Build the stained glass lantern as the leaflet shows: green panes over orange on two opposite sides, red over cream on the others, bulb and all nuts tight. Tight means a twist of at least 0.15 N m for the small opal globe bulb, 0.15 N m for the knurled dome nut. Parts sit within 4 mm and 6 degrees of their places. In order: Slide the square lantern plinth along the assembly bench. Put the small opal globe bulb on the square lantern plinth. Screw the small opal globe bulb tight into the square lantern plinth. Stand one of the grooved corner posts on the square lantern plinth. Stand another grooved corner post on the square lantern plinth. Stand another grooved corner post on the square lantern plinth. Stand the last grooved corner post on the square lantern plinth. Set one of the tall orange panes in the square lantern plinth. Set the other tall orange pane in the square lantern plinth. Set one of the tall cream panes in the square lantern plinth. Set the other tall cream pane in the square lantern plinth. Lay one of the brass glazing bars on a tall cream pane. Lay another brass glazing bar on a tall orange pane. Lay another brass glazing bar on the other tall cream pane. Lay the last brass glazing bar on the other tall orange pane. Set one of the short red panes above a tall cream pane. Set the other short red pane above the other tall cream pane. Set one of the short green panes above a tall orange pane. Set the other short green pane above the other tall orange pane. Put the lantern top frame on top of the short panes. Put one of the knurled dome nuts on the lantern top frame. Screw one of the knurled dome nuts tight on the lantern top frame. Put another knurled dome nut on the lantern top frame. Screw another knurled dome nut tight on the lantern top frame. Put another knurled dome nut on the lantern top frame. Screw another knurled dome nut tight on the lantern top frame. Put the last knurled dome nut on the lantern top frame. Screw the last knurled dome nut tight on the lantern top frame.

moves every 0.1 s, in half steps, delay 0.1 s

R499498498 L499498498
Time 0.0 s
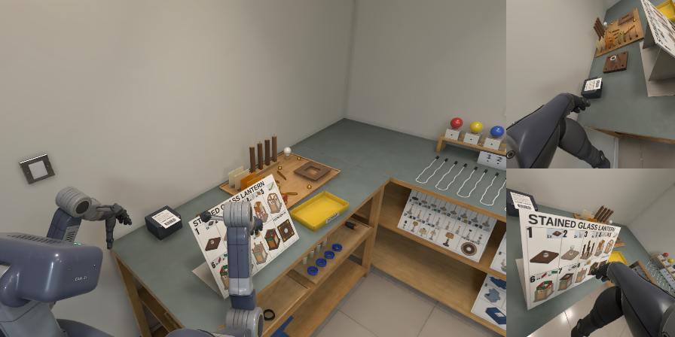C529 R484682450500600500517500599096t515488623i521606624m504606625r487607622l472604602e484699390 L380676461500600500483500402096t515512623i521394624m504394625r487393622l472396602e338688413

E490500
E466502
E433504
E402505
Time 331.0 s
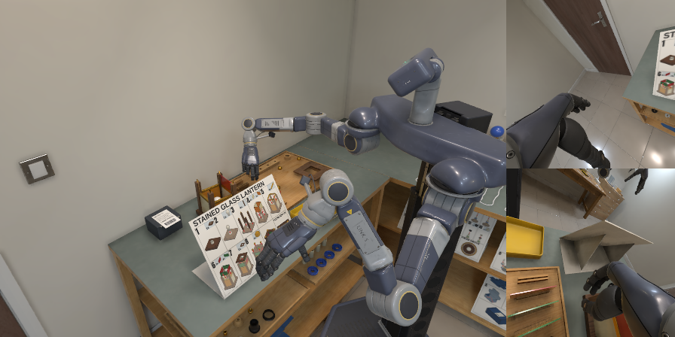C529 R494697576496600501511501401014t515532624i524561626m506561625r490541565l479539559e564641595 L511650396500600500597500526096t515512623i521394624m504394625r487393622l472396602e573662377

R572552509501434494500
R566554508501438497500
R559554508501446497500e499514498
R539546504501464497500
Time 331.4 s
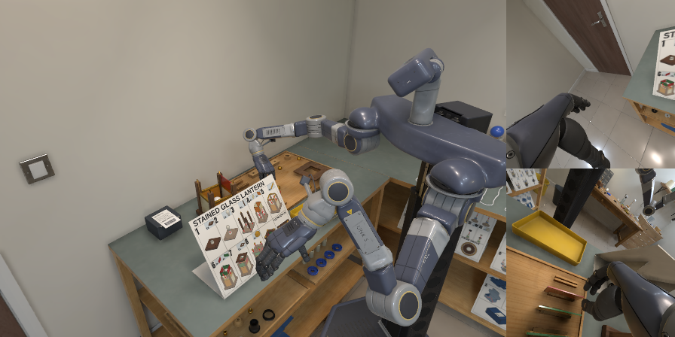C529 R509708579498600500557501418014t515532624i524561626m506561625r490540566l478539560e565645595 L511650396500600500597500526096t515512623i521394624m504394625r487393622l472396602e572662377

R521534502501480497500
R512518499
hold
hold
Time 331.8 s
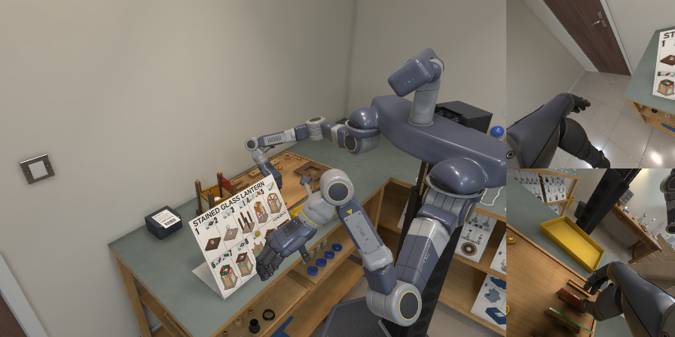C529 R514716580500600500571500430014t515532624i524561626m506561625r490540566l478539560e565647594 L511650396500600500597500526096t515512623i521394624m504394625r487393622l472396602e572662377

hold
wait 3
R502512499501500502500
R502528499
R502538499
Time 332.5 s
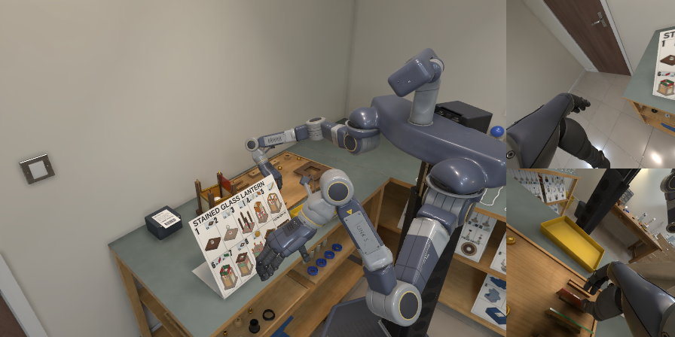C529 R514716580500600500571500430014t515532624i524561626m506561625r490540566l478539560e565648594 L511650396500600500597500526096t515512623i521394624m504394625r487393622l472396602e572662377

R502542499t500504500i500495500m500497500
R502534499t500505500i500494500m500496500
R502522499t500505500i499494500e491504494
R502508499t500505500i499494500m500496500
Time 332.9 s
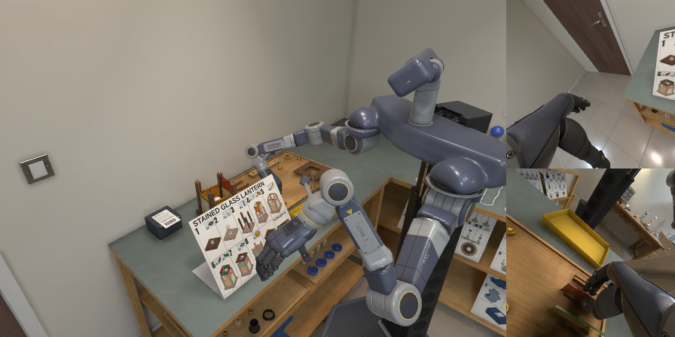C529 R514726580500600500571500430008t515535624i524558626m506559625r490540566l478539560e564652592 L511650396500600500597500526096t515512623i521394624m504394625r487393622l472396602e572662377

Rt500504500i500494500m500496501
Rt500505500m500496500
Rt499500500i500499499m500495500
Rt500505498i499495498m500499499
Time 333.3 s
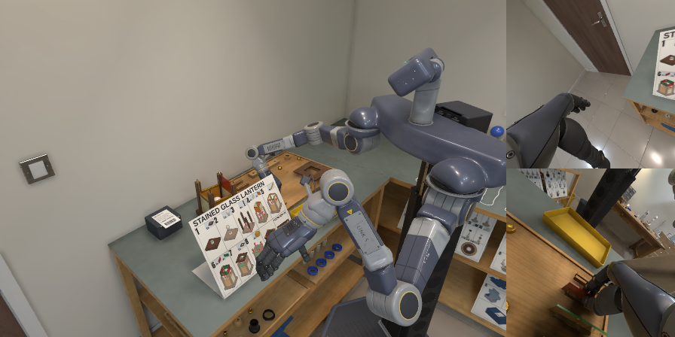C529 R514727580500600500571500430001t515538625i525553627m506555626r490540566l478539560e564652592 L511650396500600500597500526096t515512623i521394624m504394625r487393622l472396602e573662377

R502500499500498500500t501510496i498494497m500498498r500501498l501501498
Rt501516494i498494497m500497497r500500497
Rl501500497
Rt501514496r500500497l501500497
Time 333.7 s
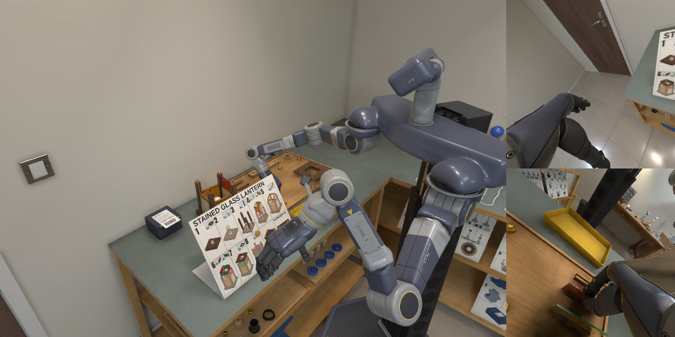C529 R514727580500600500572500430000t515538625i524551626m506552624r490541564l479539558e563652592 L511650396500600500597500526096t515512623i521394624m504394625r487393622l472396602e573662377

Rr500500497
R502496499r500500497l500500498
R502478499t501514495i499494498r500500497l500500498
R502454499
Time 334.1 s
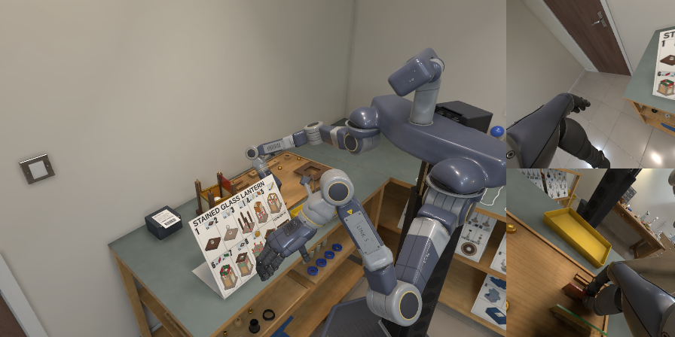C529 R514727580500600500572500430000t515538625i523551626m506552624r490540561l479539555e563652592 L511650396500600500597500526096t515512623i521394624m504394625r487393622l472396602e573662377

R499426498500504500500r500501497l500501498
R491404494500508500500e504456512
R473390489500518500500e490450507
R455388485498530501500t503514495i499496498m499495498r500501498l500501498e483456500
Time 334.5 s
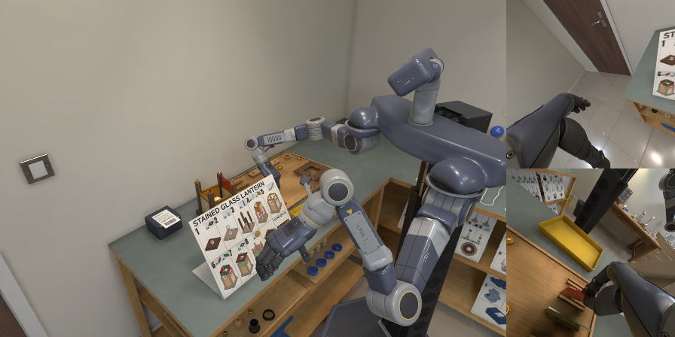C529 R513712580500600500569501428000t514539625i524550626m506554624r490541558l478540553e565645595 L511650396500600500597500526096t515512623i521394624m504394625r487393622l472396602e573662377

R435396477498542501500e470460492
R419408471498554501500e461464486
R408420469498562501500r500502499l500501500e457472481
R398432466497566502500e457478476
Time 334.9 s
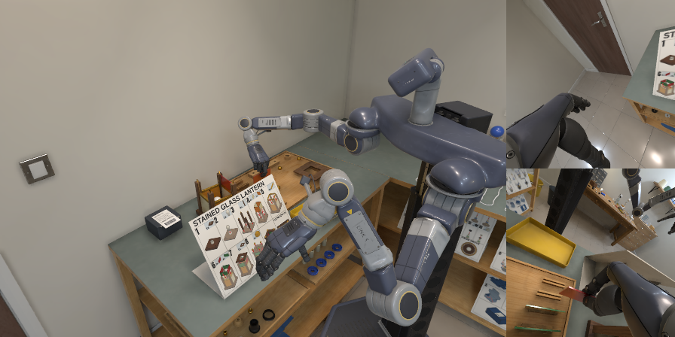C529 R499689575499600500544500410000t514538625i524550625m506554625r490541556l478541551e559636593 L511650396500600500597500526096t515512623i521394624m504394625r487393622l472396602e572662377

R394446464497570502500e459482475
R392458463497572502500e459482475
R392470463498572504500
R392476463499572503500
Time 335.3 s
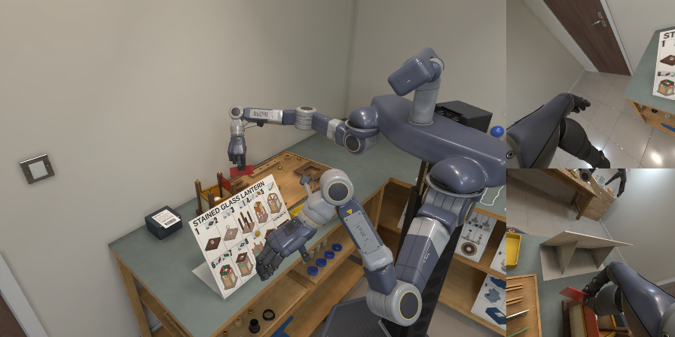C529 R476677567498600498493498400000t514538625i524550625m506554625r490543556l478542551e550631588 L511650396500600500597500526096t515512623i521394624m504394625r487393622l472396602e573662377

R390484464498572501500
R393494465497572502500e460492467
R401504469497566502500e462490463
R413512473498558504500
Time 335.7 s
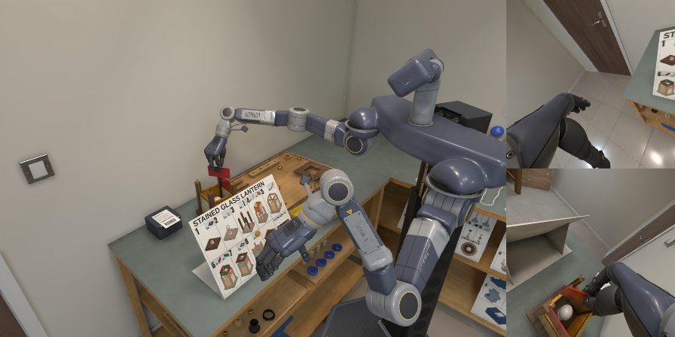C529 R454674559498600497448497415000t514538625i524550625m506554625r490543556l478542551e542629581 L511650396500600500597500526096t515512623i521394624m504394625r487393622l472396602e573661377

R439522479499542503500
R468524488501524502500
R488518496501512502500t504515495
hold
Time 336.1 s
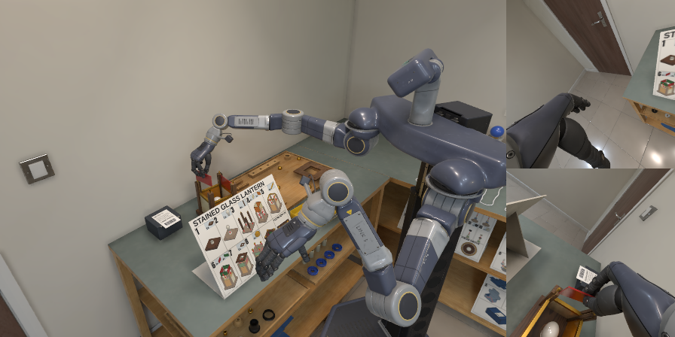C529 R437678553496600496420495441000t514538625i524550625m506554625r490543556l478542551e536630575 L511650396500600500597500526096t515512623i521394624m504394625r487393622l472396602e572662377

hold
R503498501
hold
hold
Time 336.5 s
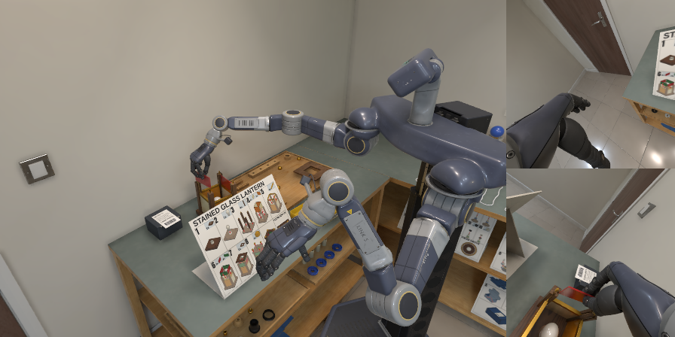C529 R436678554496600496418494442000t515538625i524550625m506554625r490543556l478542551e536630575 L511650396500600500597500526096t515512623i521394624m504394625r487393622l472396602e572662377

hold
hold
hold
R503498498503506501500
R503498498504512499500
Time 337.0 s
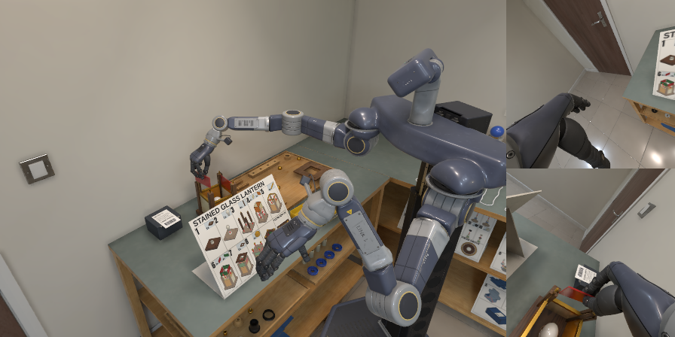C529 R436678553496600497418495443000t515538625i524550625m506554625r490543556l478542551e536630575 L511650396500600500597500526096t515512623i521394624m504394625r487393622l472396602e572662377

R504496495504516499500
R502496496506520498500
R502498496506516498500
R503498498502510499500t505515495i499497499m500494497
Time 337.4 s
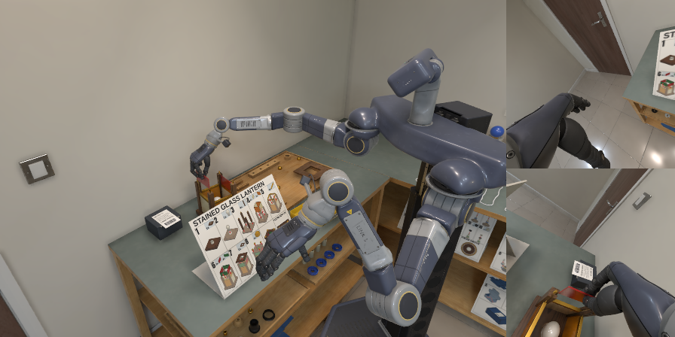C529 R436678553496600501412497452000t515538625i524550625m506554625r490543556l478542551e537628576 L511650396500600500597500526096t515512623i521394624m504394625r487393622l472396602e572662377

R503498498500506500500
hold
hold
R503496501
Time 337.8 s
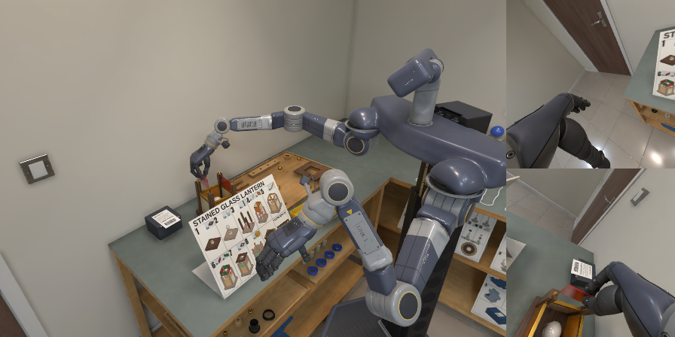C529 R436679553497600502410498457000t515539625i524551626m506553624r490543556l478542551e537627576 L511650396500600500597500526096t515512623i521394624m504394625r487393622l472396602e572662377

hold
hold
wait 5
R504500499500494500500
R504502499499490498500
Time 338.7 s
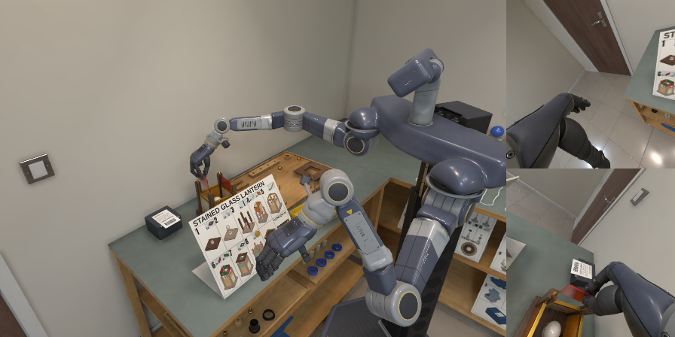C529 R436678553497600502410498457000t516539625i524551626m506553624r490543556l478542551e537627576 L511650396500600500597500526096t515512623i521394624m504394625r487393622l472396602e572662377

R502506499499492498500
R502510499
R504512499500498500500e498506497
R504512499e497504495
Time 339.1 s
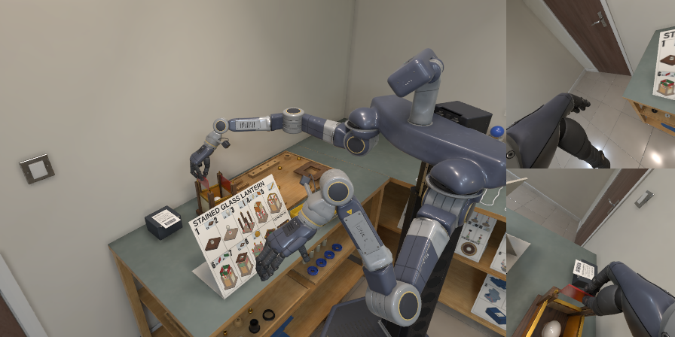C529 R436680553498600501412499452000t516539625i524551626m506553624r490543556l478542551e536629575 L511650396500600500597500526096t515512623i521394624m504394625r487393622l472396602e572662377

R503512501e497508495
R502512499e495506493
Re497502495
R504500499
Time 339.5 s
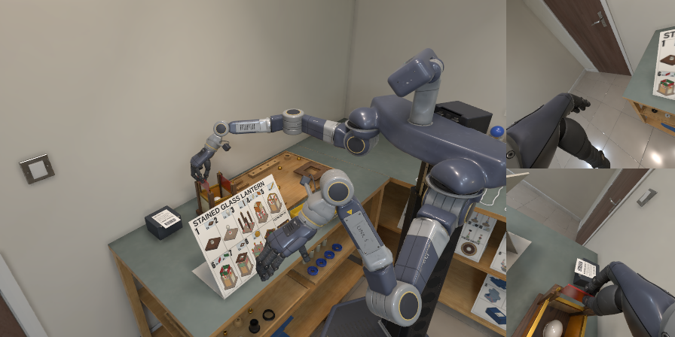C529 R436683553498600501413499452000t516539625i524551626m506553624r490543556l478542551e536630575 L511650396500600500597500526096t515512623i521394624m504394625r487393622l472396602e573662377

R504500499
hold
R503496498
R503488498
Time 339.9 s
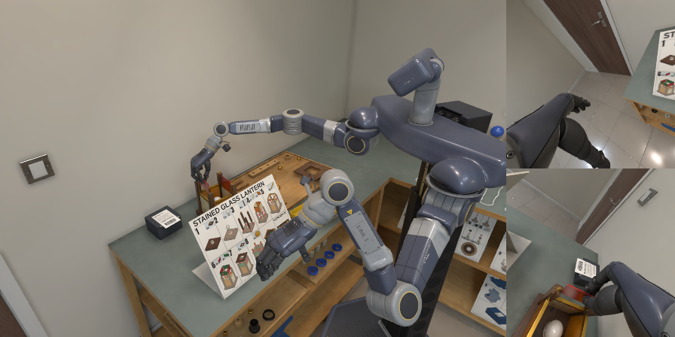C529 R436684553498600501413499452000t516539625i524551626m506553624r490543556l478542551e536630575 L511650396500600500597500526096t515512623i521394624m504394625r487393622l472396602e573662377

R503478501
R503474501
R503476498
R503486498
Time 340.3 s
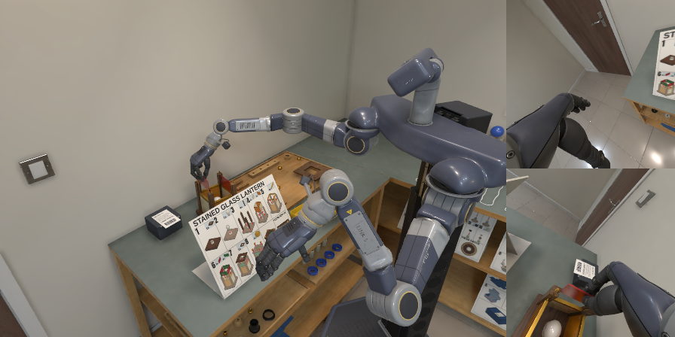C529 R436680553498600501413499452000t516539625i524551626m506553624r490543556l478542551e536628575 L511650396500600500597500526096t515512623i521394624m504394625r487393622l472396602e573662377

hold
hold
hold
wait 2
R504502499496498501500
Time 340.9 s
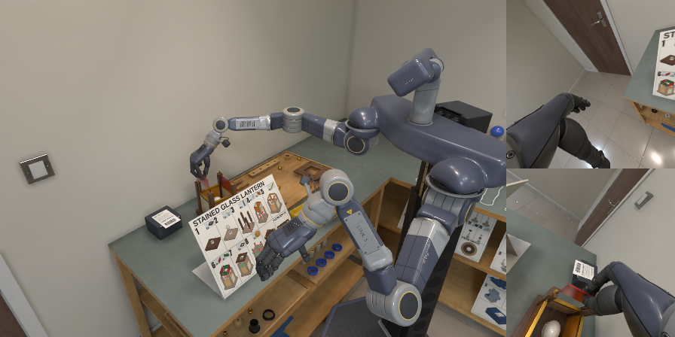C529 R436679553498600501413499452000t516539625i524551626m506553624r490543556l478542551e536628575 L511650396500600500597500526096t515512623i521394624m504394625r487393622l472396602e573662377

R504508499493494500500
R503512501
R502514499
R503514498
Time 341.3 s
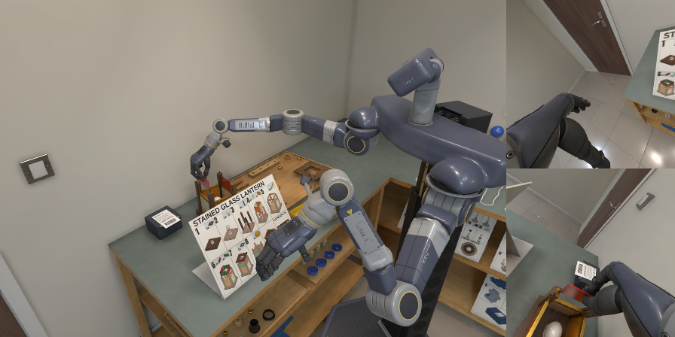C529 R436681553498600498414497449000t516539625i524551626m506553624r490543556l478542551e536630575 L511650396500600500597500526096t515512623i521394624m504394625r487393622l472396602e573662377

R503512498
hold
hold
hold
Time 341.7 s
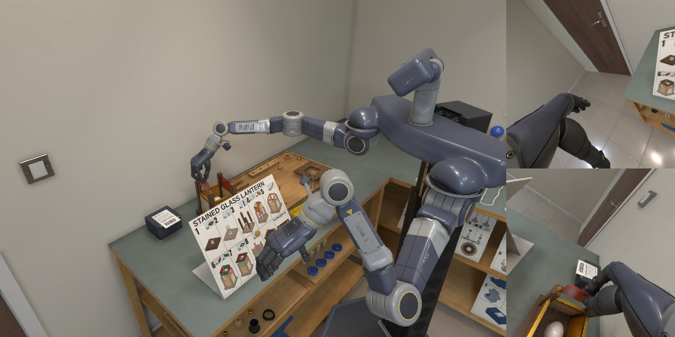C529 R436684553498600498414497449000t516539625i524551626m506553624r490543556l478542551e536632575 L511650396500600500597500526096t515512623i521394624m504394625r487393622l472396602e573662377

R503514498
R503532498
R503542498e495518493
R502544499
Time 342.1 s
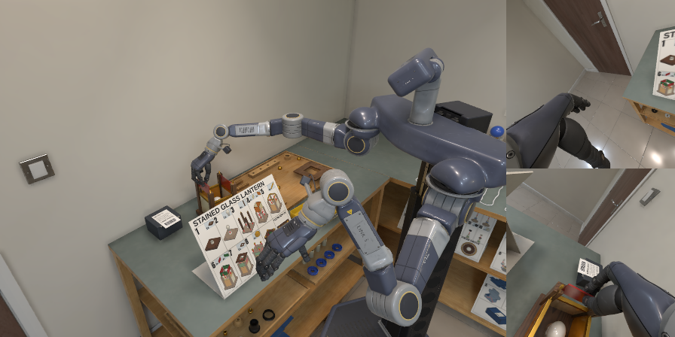C529 R436689553498600498414497449000t516539625i524551626m506553624r490543556l478542551e536634575 L511650396500600500597500526096t515512623i521394624m504394625r487393622l472396602e573662377

R503536501
R504524499
hold
R503500498
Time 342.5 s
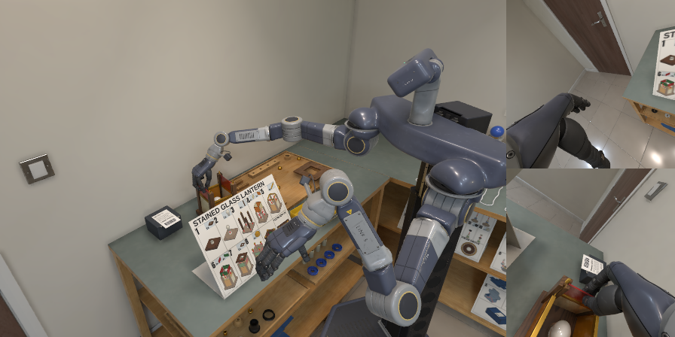C529 R436696553498600498414497449000t516539625i524551626m506553624r490543556l478542551e536637574 L511650396500600500597500526096t515512623i521394624m504394625r487393622l472396602e572662377

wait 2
Rt502512496i499497499m500496498
R503496498t501504499i500499500m500499500
Rt500499500i500501500m500501500
R504494499t500498500i500503501m500502500
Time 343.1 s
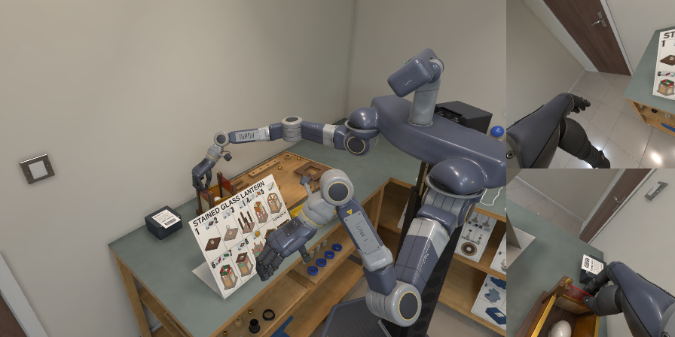C529 R436696553498600498414497449000t516539625i525552626m507554624r490543556l478542551e536638574 L511650396500600500597500526096t515512623i521394624m504394625r487393622l472396602e572662377

R503478501t500497500i500504501m500503500
R504460499t500496500i499504500m500504500
R511452502500504500500t500496500i499506499m500505501r500498504l501498503
R523454508500512500500t500499500i500506500m500502501l500499503
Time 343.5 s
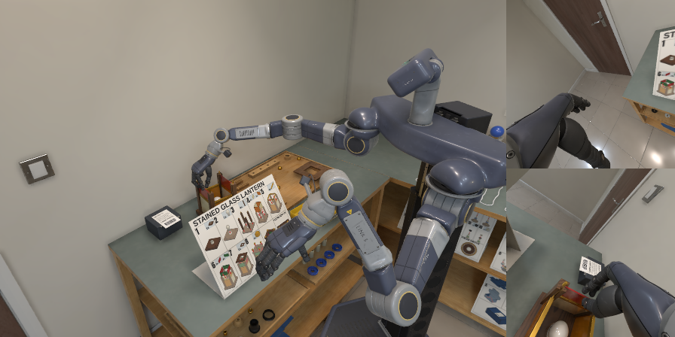C529 R437690553498600498414497450007t515534625i524554627m507558625r490543556l478542551e536636575 L511650396500600500597500526096t515512623i521394624m504394625r487393622l472396602e572662377

R545464520502524499500t500498499i500506498m500503500r500498507l500499504e546458546 Le502500499
R568474531502534499500r500500504e567448558
R589488541499546498500r500500502l501498504e584434558
R604500545499554498500r500500502
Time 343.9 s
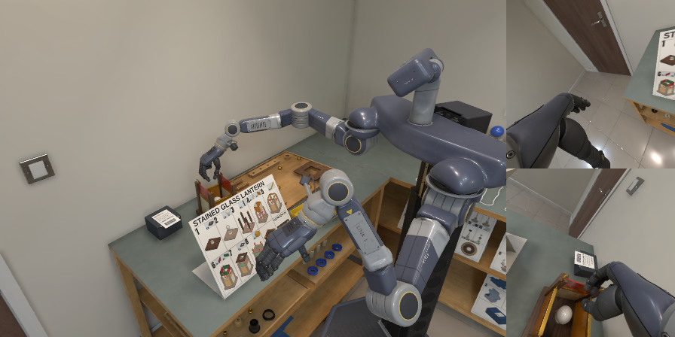C529 R448684559498600499405498469014t515532624i524561625m507561625r490541562l478540556e546626585 L511650396500600500597500526096t515512623i521394624m504394625r487393622l472396602e573661377

R611514545499558498500l501499503e587432535
R613524543498558497500r500500502e580458527
R608530544498558497500r500500502e574490526
R604536545499558498500l500500501e565500520
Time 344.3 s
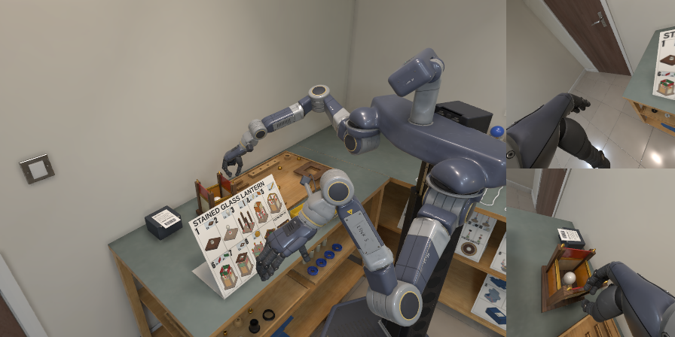C529 R471687570499600500401499512014t515532624i524561625m507562625r490541564l479539559e566612594 L511650396500600500597500526096t515512623i521394624m504394625r487393622l472396602e573661377

R600544543499556498500r500499501e552498512
R597550542501554497500e543500509
R593560540501550497500e541522513
R583568535501544497500e532544514
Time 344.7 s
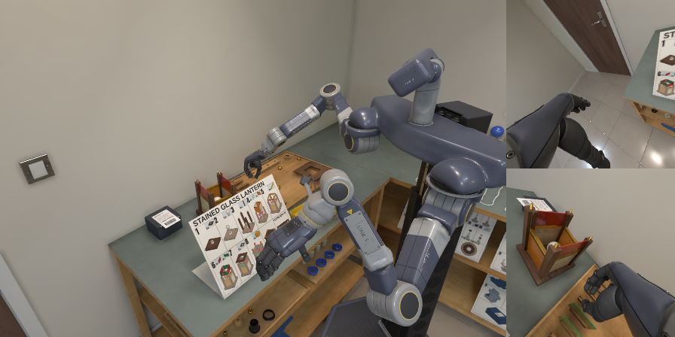C529 R493698581499600500414500551014t515532624i524561625m507562625r490540566l479539560e580612598 L511650396500600500597500526096t515512623i521394624m504394625r487393622l472396602e573662377

R563568527502534499500e521550512
R541564518500522500500e507548507
R523550508500512500500
R511534502502506499500
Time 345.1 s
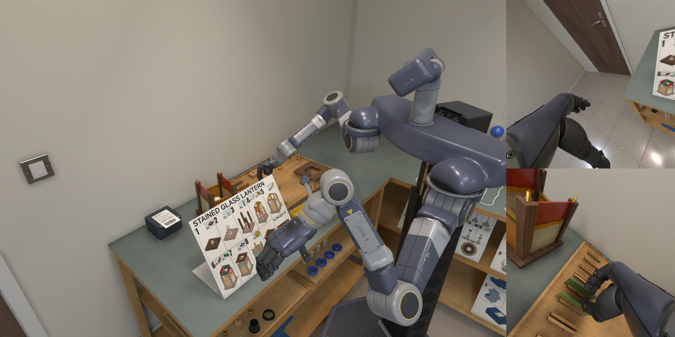C529 R505713586500600500428500569014t515532624i524561625m507562625r490540566l479539560e586622601 L511650396500600500597500526096t515512623i521394624m504394625r487393622l472396602e573661377

R504516499
hold
hold
hold
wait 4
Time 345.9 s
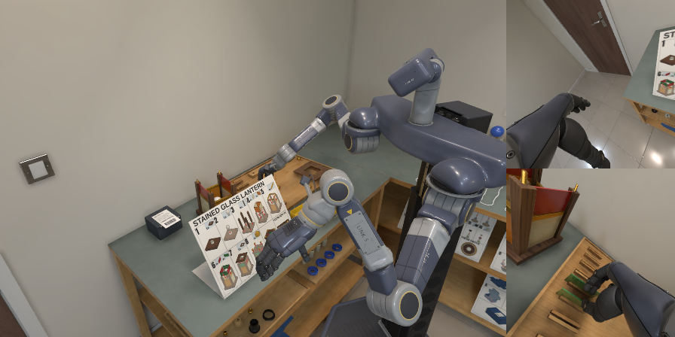C529 R506716587500600500429500570014t515532624i524562625m507562625r490540566l479539560e585626601 L511650396500600500597500526096t515512623i521394624m504394625r487393622l472396602e573661377

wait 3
R491504511
R480512521
R475516527498500501500
R474518530
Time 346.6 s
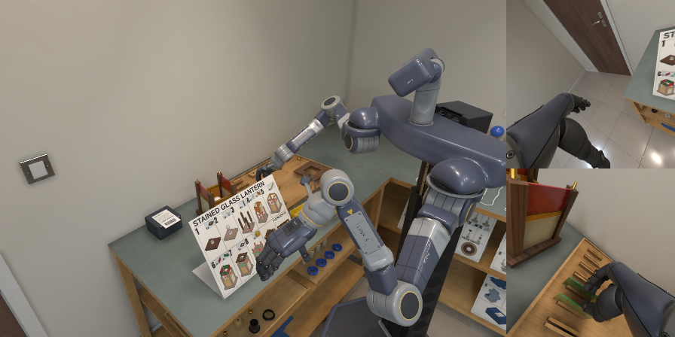C529 R502718590500600500429500570014t515532624i524561625m507562625r490540566l479539560e584627601 L511650396500600500597500526096t515512623i521394624m504394625r487393622l472396602e573661377

R480528521e476518497
R489536512t500503500i500496500m500497500
R496532505t500504500m500496500
R501524502i500495500m500496500
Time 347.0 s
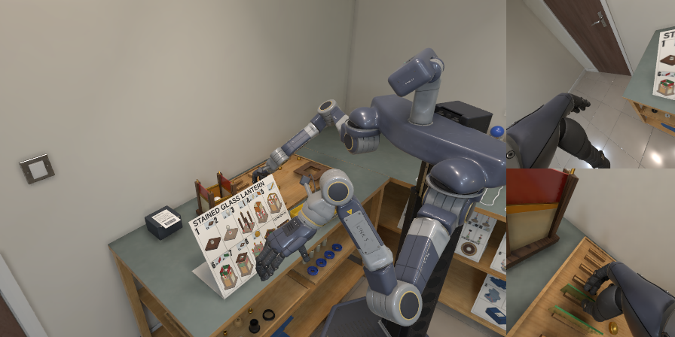C529 R498725594500600499429500570012t515533624i524560625m507560625r490540566l479539560e580631601 L511650396500600500597500526096t515512623i521394624m504394625r487393622l472396602e573661377

R502512499t500503500i500495500m500496500
Rt500503500i500495500m500496500
Rt500503500i500495500m500496500
Rt499503500i500496500m500495500
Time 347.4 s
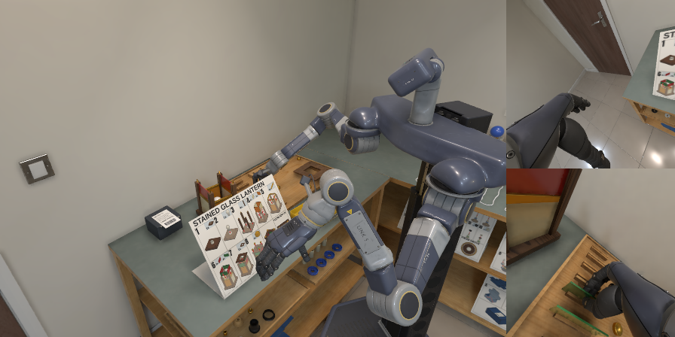C529 R498727594500600500429500570002t516537624i524554626m507555625r490540566l479539560e580634600 L511650396500600500597500526096t515512623i521394624m504394625r487393622l472396602e573661377

Rt500501500i500499500m499500500
Rt500505498i499498498m499499499r500500499l500500499
Rt501510497i498496498m499498498r500500497l501500497
Rt501511496i498495498m500496498
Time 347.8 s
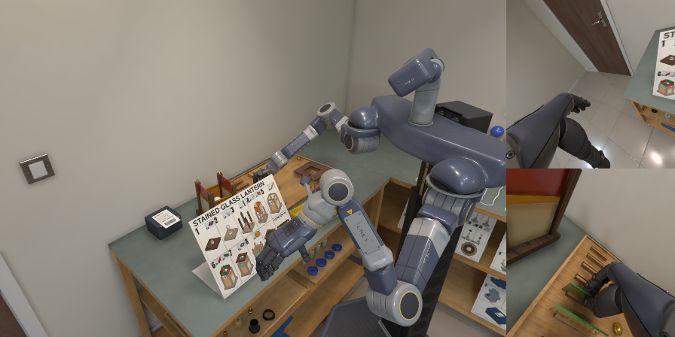C529 R498727594500600500429500570000t515538624i524553625m506554625r490540565l479539559e580634600 L511650396500600500597500526096t515512623i521394624m504394625r487393622l472396602e573661377

Ri499494498r500500497l501501497
Rm500495498r500500497l501500497
R503494501
R503478501r500500497l500500498
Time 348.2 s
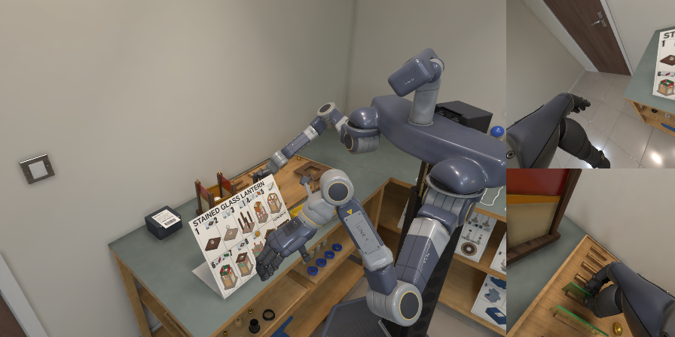C529 R498727594500600500429500570000t515539624i524553625m506553625r491540561l480539555e580634600 L511650396500600500597500526096t515512623i521394624m504394625r487393622l472396602e573661377

R502456499
R502430499r500501497l500500498e508446502
R501410497e509430499
R489396495r499501498l500501498e503424493
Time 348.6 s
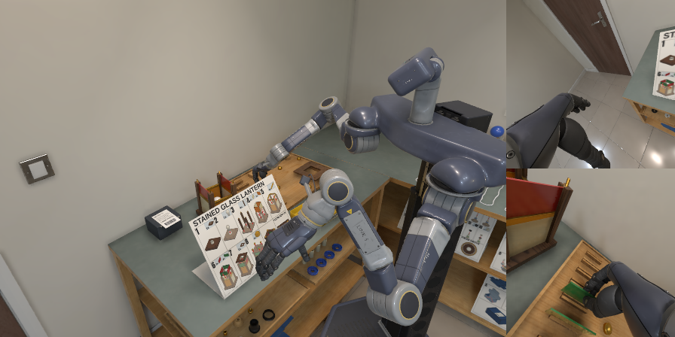C529 R498716594500600500429500570000t515539624i524552625m506553625r491540558l479539553e582628601 L511650396500600500597500526096t515512623i521394624m504394625r487393622l472396602e573661377

R476390490500502500500e488428486
R451392483502504499500
R431404475503506501500r500502499l500501499e452480487
R415418472501506502500
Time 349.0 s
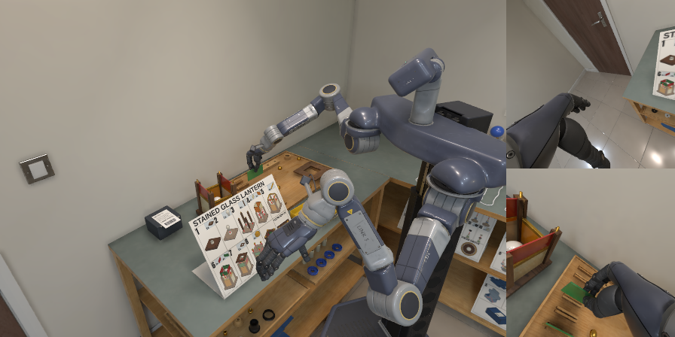C529 R492695592500600500430500571000t515539624i524552625m506553625r490541557l479540552e579613598 L511650396500600500597500526096t515512623i521394624m504394625r487393622l472396602e573661377

R405430468501508502500e416510478
R396442465504510502500e402520468
R394456464504510502500e395514454
R392466463504508502500e392508439
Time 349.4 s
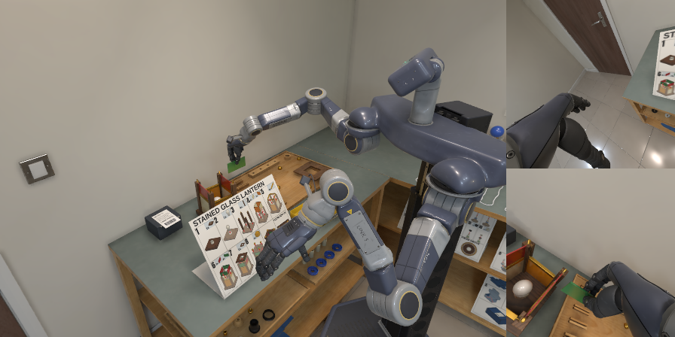C529 R468679584499600502435498576000t515539624i524552625m506553625r490543556l478541551e562614593 L511650396500600500597500526096t515512623i521394624m504394625r487393622l472396602e573661377

R392476463504508502500e398514430
R403490465502508503500e404522425
R417504472503508505500e424524429
R447514483
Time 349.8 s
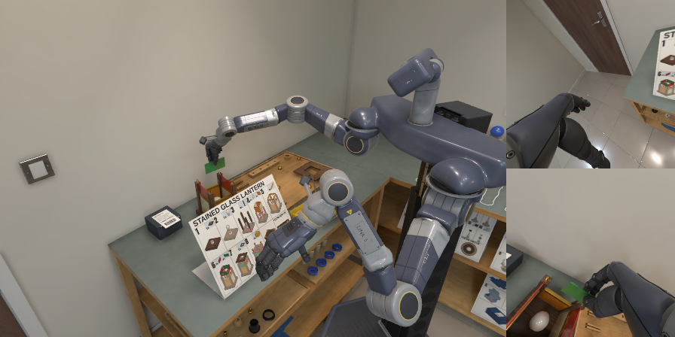C529 R445675576498600503440496580000t515539624i524552625m506553625r490543556l478541551e540617578 L511650396500600500597500526096t515512623i521394624m504394625r487393622l472396602e573661377

R472518491502502503500
R489512498
hold
hold
